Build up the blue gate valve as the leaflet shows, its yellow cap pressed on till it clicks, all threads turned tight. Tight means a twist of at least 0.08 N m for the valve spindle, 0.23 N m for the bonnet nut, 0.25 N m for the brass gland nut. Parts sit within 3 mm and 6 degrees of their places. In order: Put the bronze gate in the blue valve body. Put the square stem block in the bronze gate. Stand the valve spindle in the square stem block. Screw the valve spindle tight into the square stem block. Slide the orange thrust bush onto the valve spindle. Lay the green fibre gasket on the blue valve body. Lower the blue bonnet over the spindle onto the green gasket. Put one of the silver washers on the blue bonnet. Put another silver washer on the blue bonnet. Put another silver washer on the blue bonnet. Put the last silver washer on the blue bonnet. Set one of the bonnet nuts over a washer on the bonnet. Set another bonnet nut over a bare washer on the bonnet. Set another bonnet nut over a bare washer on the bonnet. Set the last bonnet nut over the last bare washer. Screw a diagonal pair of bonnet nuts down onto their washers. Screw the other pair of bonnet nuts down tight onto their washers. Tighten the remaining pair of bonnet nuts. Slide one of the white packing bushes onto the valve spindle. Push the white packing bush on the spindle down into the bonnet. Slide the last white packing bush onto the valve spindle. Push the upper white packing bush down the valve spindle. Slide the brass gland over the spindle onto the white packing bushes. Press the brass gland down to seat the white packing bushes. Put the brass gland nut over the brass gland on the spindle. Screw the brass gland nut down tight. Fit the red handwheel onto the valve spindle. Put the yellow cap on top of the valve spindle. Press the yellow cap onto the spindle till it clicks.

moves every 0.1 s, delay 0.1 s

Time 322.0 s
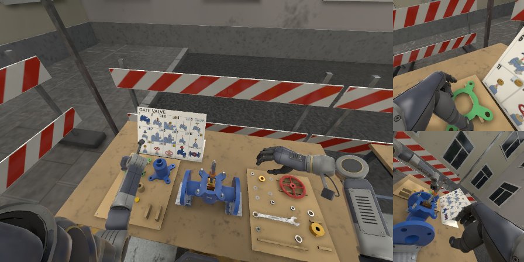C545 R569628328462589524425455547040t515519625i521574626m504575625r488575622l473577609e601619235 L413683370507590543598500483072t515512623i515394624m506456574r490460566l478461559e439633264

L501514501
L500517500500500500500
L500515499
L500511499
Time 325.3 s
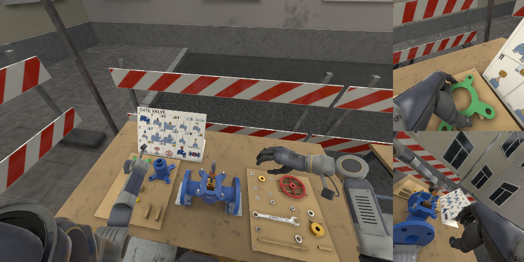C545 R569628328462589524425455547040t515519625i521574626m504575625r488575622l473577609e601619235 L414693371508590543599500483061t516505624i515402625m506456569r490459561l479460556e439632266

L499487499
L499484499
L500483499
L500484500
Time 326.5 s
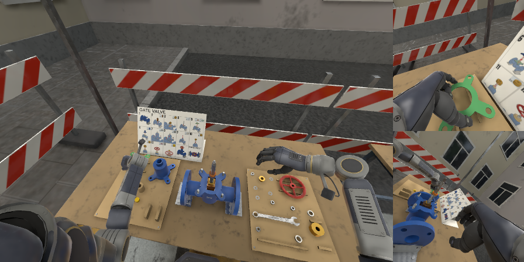C545 R569628328462589524425455547040t515519625i521574626m504575625r488575622l473577609e601619235 L414683371508590543599500483061t516505624i515402625m506456568r490459561l478460555e439633265

L511469497500508500500
L520464496500513500500
L528462495501517499500
L533461495501521499500
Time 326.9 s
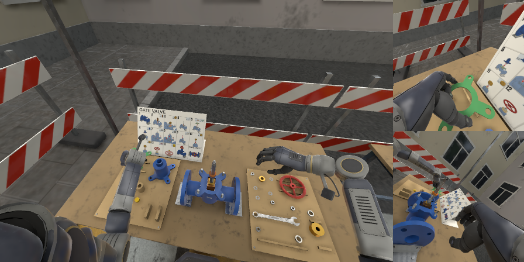C545 R569628328462589524425455547040t515519625i521574626m504575625r488575622l473577609e601619235 L419670370513590542596500472061t515505624i515402625m506456568r490459561l478460555e441633262

L535461495500522500500
L535462495500522500500
L535463493500522499500e495499502
L536464491500521499500e493499504
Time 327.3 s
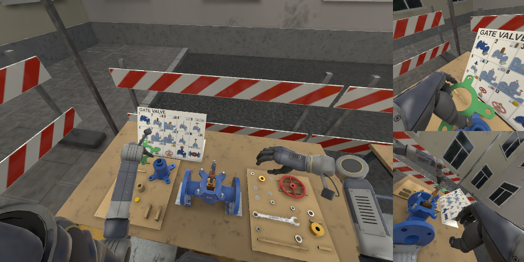C545 R569628328462589524425454547040t515519625i521574626m504575625r488575622l473577609e601619235 L435653368526589536582500442061t515505624i515402625m506456568r490459561l478460555e442634259

L537465489500520499500
L538466487500519499500
L538468484500518499500
L539470482500517499500
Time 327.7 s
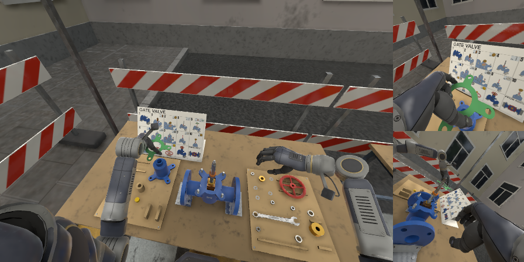C545 R569628328462589524425455547040t515519625i521574626m504575625r488575622l473577609e601619235 L452637363537589527560499420061t515505624i515402625m506456568r490459561l478460555e440633261

L539472480500516499500
L539474478500516499500
L539475476500515499500
L539475475500514499500e495494517
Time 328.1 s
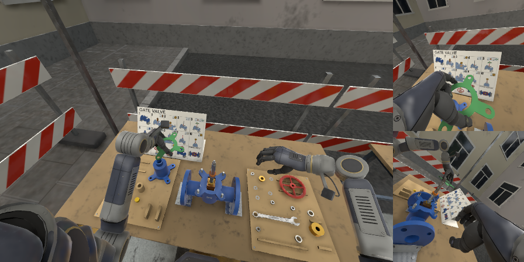C545 R569628328462589524425455547040t515519625i521574626m504575625r488575622l473577609e601619235 L470625354543589517538499408061t515505624i515402625m506456568r490459561l478460555e439632266

L540476476500514499500
L539476476500514499500
L539476476500514500500
L540475476500513500500
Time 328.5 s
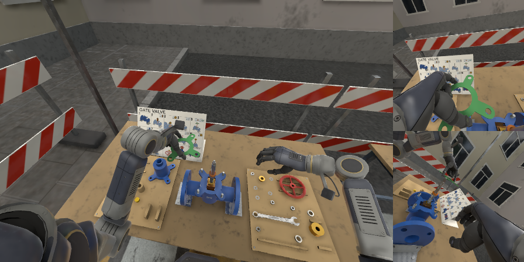C545 R569628328462589524425455547040t515519625i521574626m504575625r488575622l473577609e601619235 L488614343546588507517499402061t515505624i515402625m506456568r490459561l478460555e438629274

L540475475499513499500
L540478475499514499500
L538491477500514499500e510491518
L534508479500512499500e507501500
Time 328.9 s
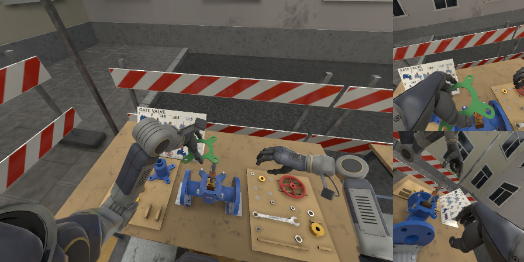C545 R569628328462589524425455547040t515519625i521574626m504575625r488575622l473577609e601619235 L507603332547588497497499400061t515505624i515402625m506456568r490459561l478460555e442623289

L521529486500507499500
L507546494500503499500
L500552498
L498552499500500500500
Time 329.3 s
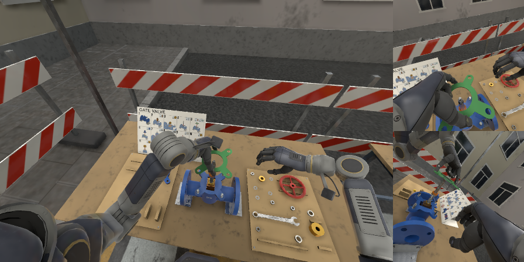C545 R568628328461589524425454547040t515519625i521574626m504575625r488575622l473577609e601619235 L517615326547588491484498401061t515505624i515402625m506456568r490459561l478460555e443628278

L498552499
L499549500
L499540499
L499530499
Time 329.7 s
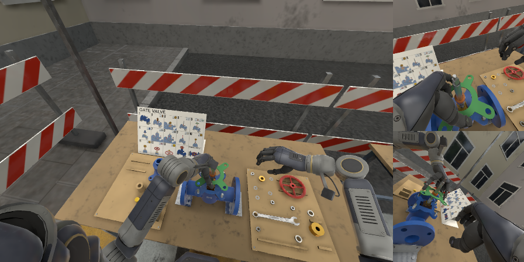C545 R569628329461589524425454547040t515519625i521574626m504575625r488575622l473577609e601619235 L517638326546588491484498401061t515505624i515402625m506456568r490459561l478460555e445635254

L499518500
L498508500
hold
L499500499
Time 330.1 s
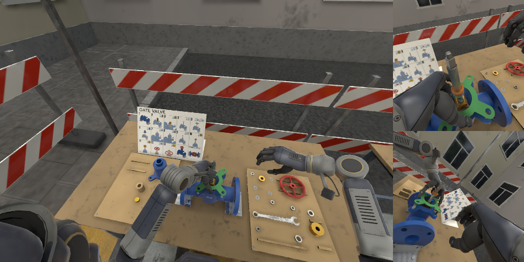C545 R569628329461589524425454547040t515519625i521574626m504575625r488575622l473577609e601619235 L517648326546588491484498401061t515505624i515402625m506456568r490459561l478460555e448635245

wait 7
Lt501493501
hold
L498499500
hold
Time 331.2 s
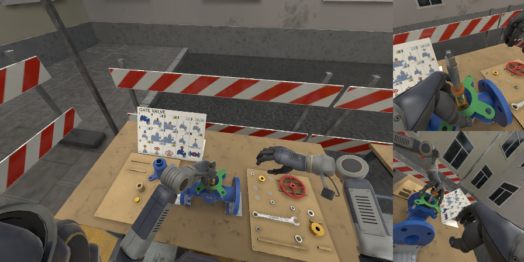C545 R569628329461589524425454547040t515519625i521574626m504575625r488575622l473577609e601619235 L517648326546588491484498401061t516505624i515402625m506456568r490459561l478460555e448635245

hold
L499500499
hold
L499502499501501501500
L499503499503501502500
L499503499
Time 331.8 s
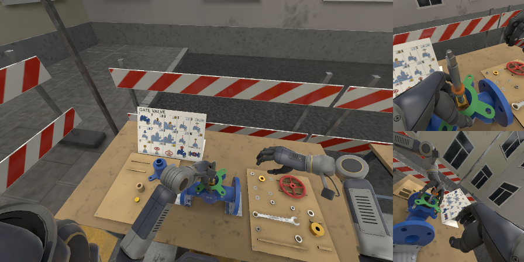C545 R569628329461589524425454547040t515519625i521574626m504575625r488575622l473577609e601619235 L516648326546588491484499401061t516505624i515402625m506456568r490459561l478460555e448635245

L499503498
L499503499
L499503500
L499503500
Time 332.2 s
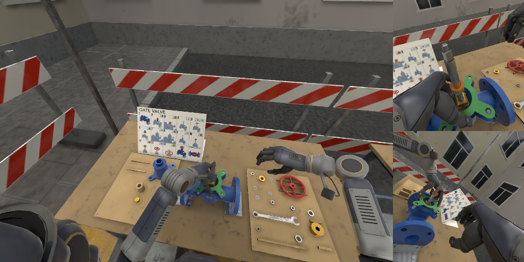C545 R569628329461589524425454547040t515519625i521574626m504575625r488575622l473577609e601619235 L516650326545589493484500401061t516505624i515402625m506456568r490459561l478460555e448635243

L499504499
L499506499
L499507499
L499506499
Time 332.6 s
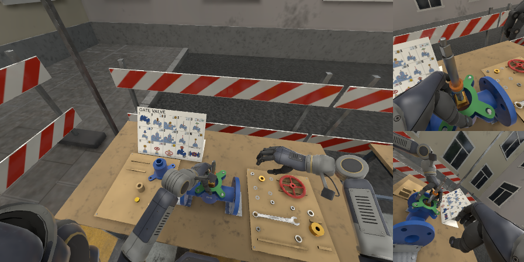C545 R569628329461589524425454547040t515519625i521574626m504575625r488575622l473577609e601619235 L516652326545589493484501401061t516505624i515402625m506456568r490459561l478460555e449635242

L499505499
L499504499
L499502499t499494501
hold
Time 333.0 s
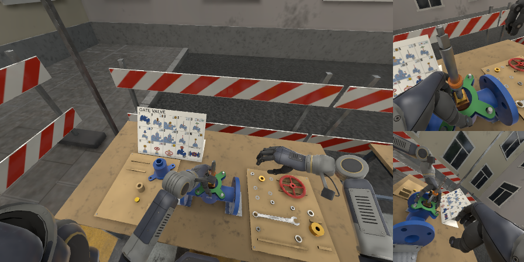C545 R569628329461589524425454547040t515519625i521574626m504575625r488575622l473577609e601619235 L516654326545589493484500401061t517505624i515402625m506456568r490459561l478460555e449635240

hold
hold
hold
hold
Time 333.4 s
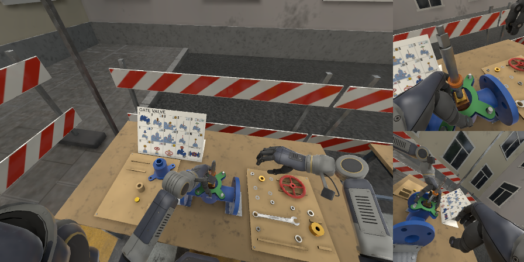C545 R569628329461589524425454547040t515519625i521574626m504575625r488575622l473577609e601619235 L516655326545589493484500401061t517506624i515402625m506456568r490459561l478460555e449635240

Lt499497501i500503501
Lt501500500i500501500
Lt500501500i500499500
Lt500502500i500497500
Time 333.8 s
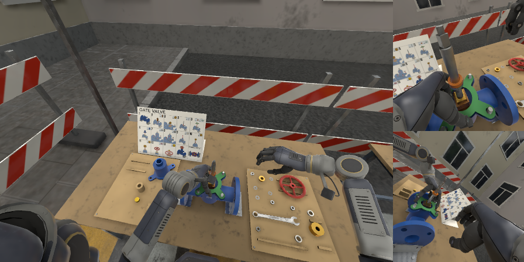C545 R569628329461589524425454547040t515519625i521574626m504575625r488575622l473577609e601619235 L516655326545589493484500401063t517507624i515402625m506456568r490459561l478460555e449635240

Lt500503500i500496500
Lt499506499i500493499m500500502r500500501l500500501
Lm500500504r500500502l500500502
Lt499502499m500500505r500500503l500500503
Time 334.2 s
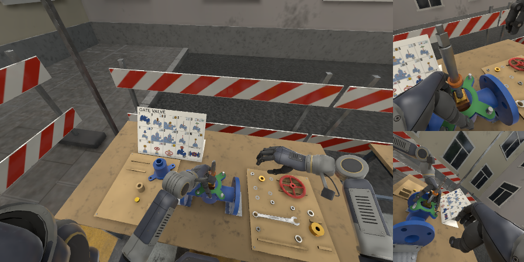C545 R569628329461589524425454547040t515519625i521574626m504575625r488575622l473577609e601619235 L516655326545589493484500401070t517511623i515396624m506456568r490459561l478460555e450635240

Li500499500l500500502
Lt499499500m500500502r500500502l500500502
Lm500500501r500500502
Lm500500501
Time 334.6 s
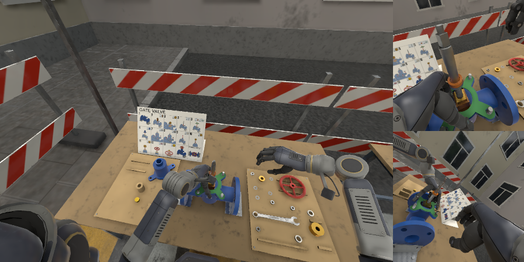C545 R569628329461589524425454547040t515519625i521574626m504575625r488575622l473577609e601619235 L516655326545589493484501401072t516513623i515395624m506456573r490459564l478460558e450635240

Ll501501501
Lr500501501
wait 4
L497496500
L493488500
L489478501
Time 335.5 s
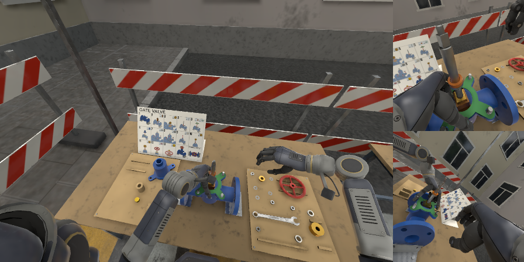C545 R569628329461589524425454547040t515519625i521574626m504575625r488575622l473577609e601619235 L516654326545589493484501401072t515512623i515394624m506456574r490460566l479461559e449635240

L484470502
L482466502
L482465502
L484469502
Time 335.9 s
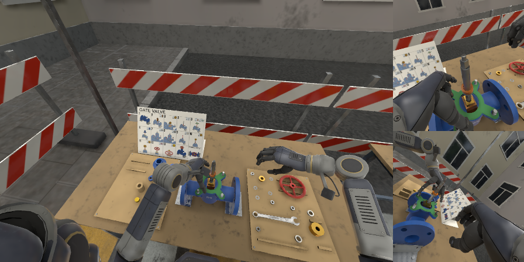C545 R569628329461589524425454547040t515519625i521574626m504575625r488575622l473577609e601619235 L510642327545589493484501401072t515512623i515394624m506456574r490460566l479461559e448635245

L487475501
L491483500
L495492500
L498497499
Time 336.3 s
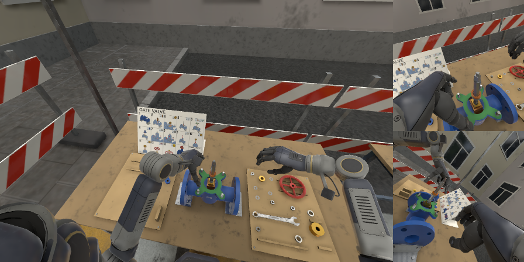C545 R569628329461589524425454547040t515519625i521574626m504575625r488575622l473577609e601619235 L505632328545589493484501401072t515512623i515394624m506456574r490460566l479461559e446635253

L499498499
hold
hold
hold
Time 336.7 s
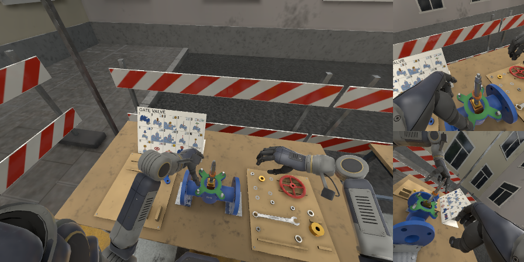C545 R569628329461589524425454547040t515519625i521574626m504575625r488575622l473577609e601619235 L504630328545589493484501401072t515512623i515394624m506456574r490460566l479461559e445635254

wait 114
Le494499504
hold
Le488498507
Le483497510
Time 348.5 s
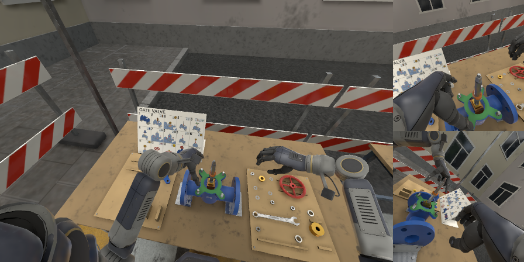C545 R569628329461589524425454547040t515519625i521574626m504575625r488575622l473577609e601619235 L504630328545589493484501401072t515512623i515394624m506456574r490460566l479461559e444635255

Le482496510
Le481494511
Le478492513
Le474490516
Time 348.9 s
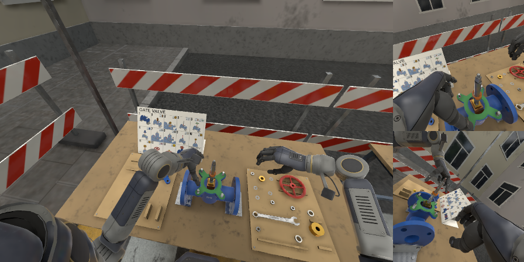C545 R569628329461589524425454547040t515519625i521574626m504575625r488575622l473577609e601619235 L504630328545589493484501401072t515512623i515394624m506456574r490460566l479461559e436633259

Le471487518
L499499500500500500500e470484520
Le470482522
L499500499e479486516
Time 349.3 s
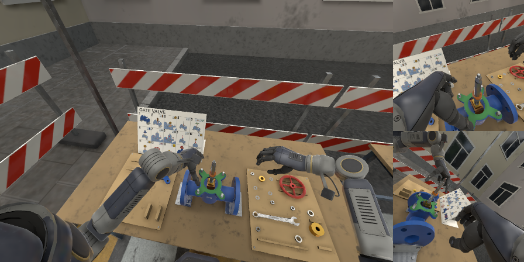C545 R569628329462589524425454547040t515519625i521574626m504575625r488575622l473577609e601619235 L504630328544589493484500401072t515512623i515394624m506456574r490460566l479461559e424628266

hold
hold
hold
hold
hold
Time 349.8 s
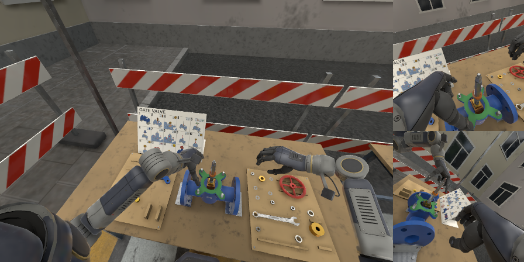C545 R569628329462589524425454547040t515519625i521574626m504575625r488575622l473577609e601619235 L504630328544589493484500401072t515512623i515394624m506456574r490460566l479461559e418624270

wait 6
Li501500500m500500505r500500501
Li503500500m499494525r499501515l501502506
Li505500500m498469545r498485543l500498529
Li505500500m499443542r494452553l496473547
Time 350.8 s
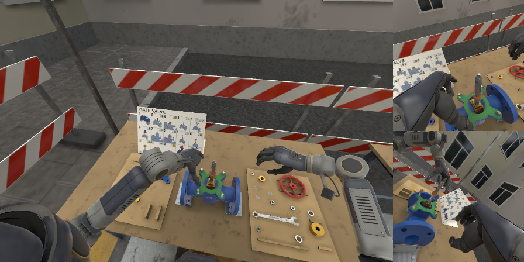C545 R569628328462589524425455547040t515519625i521574626m504575625r488575622l473577609e601619235 L504630328544589493484500401073t515512623i517394624m504455591r490462576l480463564e418624270

Li502501501m500445524r498441537l493443538
Lm498466505r499449512l493442514
Lm499487500r501477499l497465497
Lr501489498l500486495
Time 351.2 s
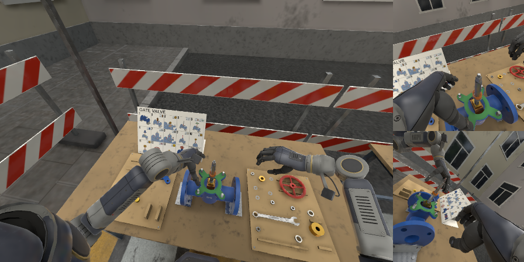C545 R569628328462589524425455547040t515519625i521574626m504575625r488575622l473577609e601619235 L504630328544589493484500401096t515512623i521393624m504396625r487400623l472406607e418624270

Ll500492496
hold
hold
hold
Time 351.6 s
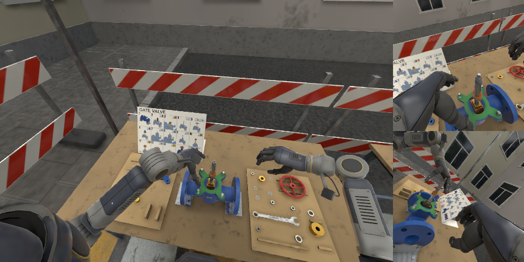C545 R569628328462589524425454547040t515519625i521574626m504575625r488575622l473577609e601619235 L504630328544589493484500401096t515512623i521394624m504394625r488394621l472395602e418624270

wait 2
L490503504500499498500
L479506509499499494500
L469510514499498491500e487500468
L461513518498497489500
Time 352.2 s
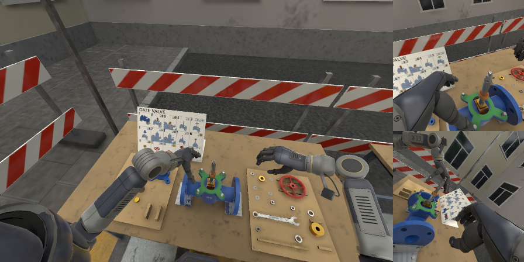C545 R568628328461589524425454547040t515519625i521574626m504575625r488575622l473577609e601619235 L498632331550586493485500401096t515512623i521394624m504394625r488394621l472395602e416625264

L456515520498497488500
L454515521499497487500
L454516521499497487500
L454516522499497487500
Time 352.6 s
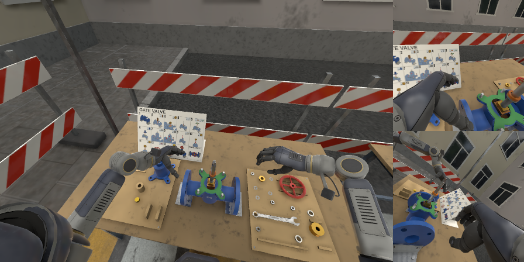C545 R569628329462589524425454547040t515519625i521574626m504575625r488575622l473577609e601619235 L480639340565575493490500401096t515512623i521394624m504394625r488394621l472395602e411623251

L455515522499497487500
L455515521499497487500
L455515520499497487500
L456516521500496487500
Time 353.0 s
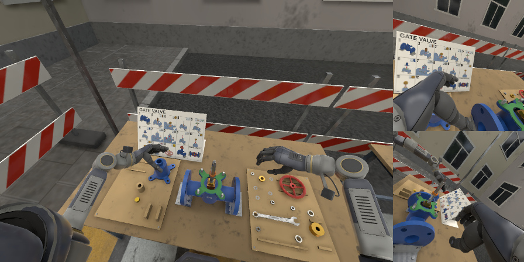C545 R569628329462589524425455547040t515519625i521574626m504575625r488575622l473577609e601619235 L460645351579561495494500400096t515512623i521394624m504394625r488394621l472395602e409623249

L458521520500497487500
L462527518500497489500
L472534513500497492500e500496524
L483540507500498495500e502497524
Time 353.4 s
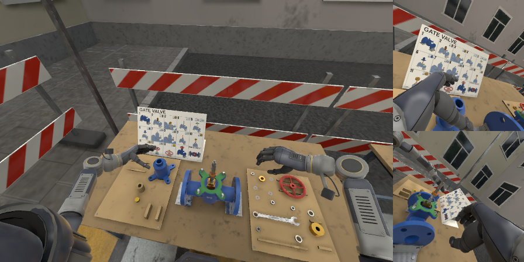C545 R569628329462589524425455547040t515519625i521574626m504575625r488575622l473577609e602619235 L443655360589545500499501400096t515512623i521394624m504394625r488394621l472395602e410622257

L492537502
L498529500
L500518499
L500508499
